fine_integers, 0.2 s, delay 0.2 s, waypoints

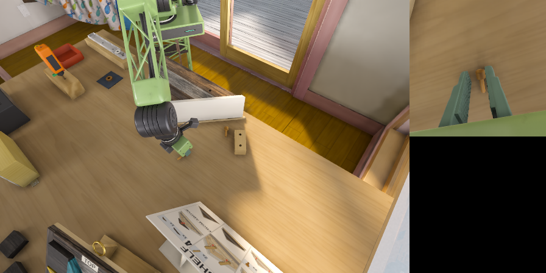R 981 -33 18, -13 22 -97, 86 51 0, 24. Base. Camera 1398 -25 703, -55 9 -83, 23 97 -5
98118,-3273,1822,-14361,-25390,-1889,2427,0,0,0

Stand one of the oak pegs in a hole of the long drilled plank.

98125,-3357,2997,-15435,-27315,-106,3928,-19,-32,4
